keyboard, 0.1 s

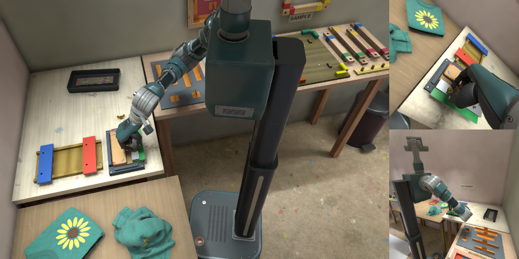R -240 936 689, 13 99 3, -95 13 -28, 7, tips 16 31 124, 15 63 125, 6 44 74, -10 40 66, -21 39 59. Base. Camera 1005, -1 77 64, 100 1 0

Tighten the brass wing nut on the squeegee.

> r8 q6 x1
